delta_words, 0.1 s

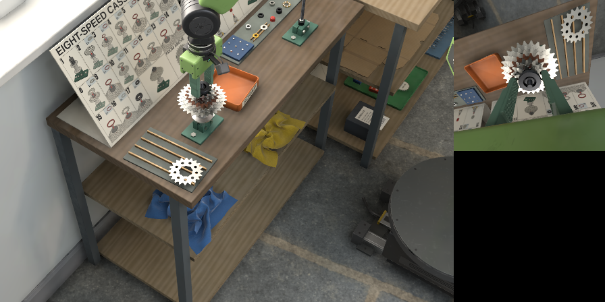R -50 1276 1237, 0 100 0, -57 0 -82, 45. Base. Camera 1427, 1 78 63, 100 -1 0

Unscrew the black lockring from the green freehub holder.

R cw 20 B500500500
